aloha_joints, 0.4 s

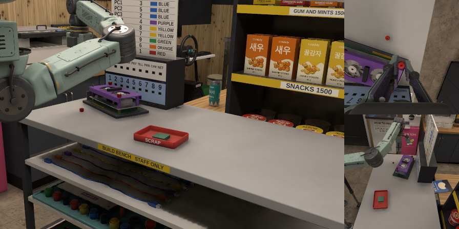R joints 4 105 -77 83 104 -105 -111, 653 348 132, -1 0 -100, -22 98 1, 13. Torso joints 618. Base. Camera -123 -876 400, 69 66 -29, 70 -72 4
[0.074, 1.836, -1.339, 1.443, 1.821, -1.824, -1.929, 0.11, 0.618, 0.000, 0.000, 0.000]

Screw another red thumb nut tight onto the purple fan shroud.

[0.010, 1.795, -1.336, 1.241, 1.715, -1.862, -2.821, 0.07, 0.618, 0.000, 0.000, 0.000]
